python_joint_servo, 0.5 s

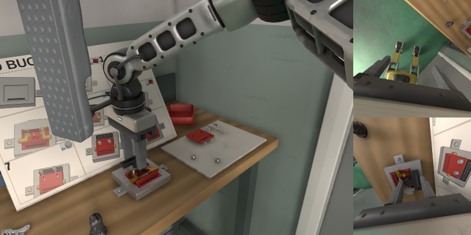R joints -53 134 25 83 -56 61 -55, 485 -387 47, 0 0 -100, 93 -36 0, 42. L joints 134 11 -85 96 -46 97 -90, 279 -22 320, 0 0 -100, 0 -100 0, 110. Torso joints 319. Camera 180 -6 369, 42 -80 -42, -89 -45 -3
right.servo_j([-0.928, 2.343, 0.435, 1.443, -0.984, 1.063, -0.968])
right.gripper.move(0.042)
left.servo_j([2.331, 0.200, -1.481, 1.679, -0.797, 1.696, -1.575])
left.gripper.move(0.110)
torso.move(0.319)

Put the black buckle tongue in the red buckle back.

right.servo_j([-0.956, 2.346, 0.433, 1.441, -0.988, 1.036, -0.966])
right.gripper.move(0.031)
